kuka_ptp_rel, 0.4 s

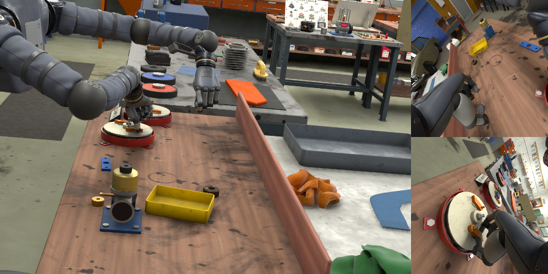R joints 69 21 -89 109 61 -50 -17, 425 98 41, 32 6 -94, -20 98 0, 4, tips 18 33 106, 18 59 108, 6 45 63, -10 43 56, -22 42 51. L joints 81 32 -79 77 103 -65 -38, 600 75 133, 0 0 -100, -20 98 0, 18, tips 17 -24 106, 17 -70 108, 6 -44 74, -10 -40 66, -21 -39 60. Torso joints 704. Camera 750 -1790 635, -6 95 -29, 99 10 11

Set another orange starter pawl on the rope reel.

R: PTP_REL {A1 0.32, A2 0.16, A3 0.23, A4 0.39, A5 0.30, A6 -0.30, A7 0.13}
R: GRIP(15.8)
R: SET_thumb({thumb_x -0.6, thumb_y -7.8, thumb_z 1.1})
R: SET_index({index_x -1.2, index_y 10.0, index_z -0.1})
R: SET_middle({middle_x 0.0, middle_y -1.0, middle_z 5.1})
R: SET_ring({ring_x 0.2, ring_y 0.1, ring_z 3.1})
R: SET_little({little_x 0.1, little_y -2.0, little_z 2.1})
L: PTP_REL {A1 0.01, A2 0.01, A3 -0.02, A4 0.08, A5 -0.04, A6 0.02, A7 0.07}
L: GRIP(18.6)
